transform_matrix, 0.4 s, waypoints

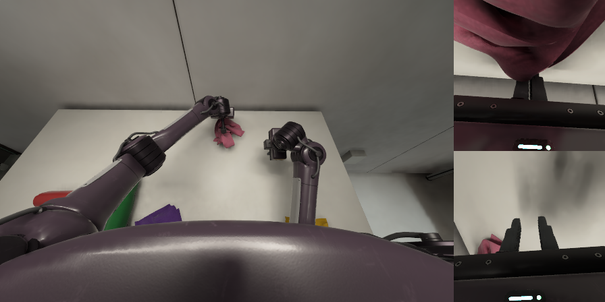R 478 -182 957, 37 0 -93, -93 -1 -37, 26. L 726 21 898, 58 0 -82, 0 100 1, 2. Base. Head 0 58. Camera 125 -1 1514, 53 0 -85, 0 -100 0
right matrix: 0.007 -0.929 0.370 0.478 -1.000 -0.007 0.001 -0.182 0.001 -0.370 -0.929 0.957; gripper: 0.026
left matrix: -0.817 0.005 0.576 0.726 0.007 1.000 0.002 0.021 -0.576 0.006 -0.817 0.898; gripper: 0.002
base: 0.000 0.000 0.000
head: 0.000 1.013

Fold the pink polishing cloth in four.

right matrix: 0.007 -0.929 0.370 0.477 -1.000 -0.007 0.001 -0.182 0.001 -0.370 -0.929 0.957
left matrix: -0.822 -0.028 0.568 0.710 -0.033 0.999 0.002 0.027 -0.568 -0.017 -0.823 0.939; gripper: 0.003
head: 0.000 1.012
